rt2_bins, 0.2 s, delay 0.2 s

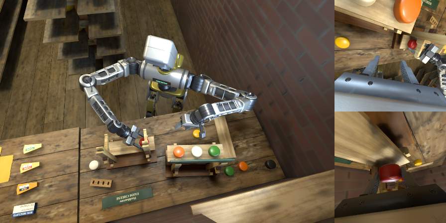R 473 3 143, 2 74 -67, -100 0 -3, 56. L 362 195 281, 16 -41 -90, 34 -84 44, 58. Base. Camera 691 178 1119, -43 -9 -90, -29 96 4

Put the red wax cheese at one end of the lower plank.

0 128 128 122 129 127 128 136 128 128 128 128 128 128 120 128 128 128
